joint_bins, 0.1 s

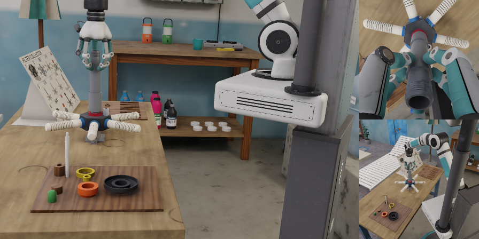R joints -11 33 86 0 61 167, 649 111 253, 0 0 -100, -92 -40 0, 30, tips 0 -23 146, 22 -7 146, 14 18 146, -14 18 146, -22 -8 146. Torso joints 667. Base. Camera -267 1235 482, 44 -85 -27, -88 -47 6

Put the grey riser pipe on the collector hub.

128 129 128 128 127 127 24 128 121 132 137 126 134 133 135 134 123 135 134 120 126 134 128 128 128 128
